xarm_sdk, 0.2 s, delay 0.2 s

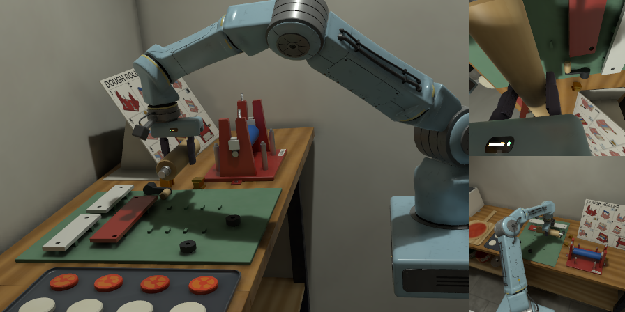R 636 77 119, 0 0 -100, 100 2 0, 43. Base. Camera 189 1203 469, 25 -93 -29, -97 -23 -11
arm.set_servo_cartesian([635.9, 77.1, 119.1, 179.8, 0.0, 91.1])
arm.set_gripper_position(512)
base.move(0.0, 0.0, 0.0)

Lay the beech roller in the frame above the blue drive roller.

arm.set_servo_cartesian([614.6, -6.7, 188.0, 179.9, 0.1, 91.0])
arm.set_gripper_position(412)
base.move(0.0, 0.2, 0.0)
